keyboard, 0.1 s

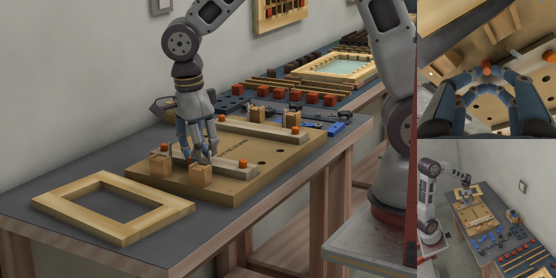R -40 497 1283, 9 100 4, -43 0 90, 10, tips 18 -12 145, 18 14 146, -18 5 142, -18 -4 142. Base. Camera 531, -2 34 94, 100 5 0

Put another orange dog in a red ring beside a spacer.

> f1 x10
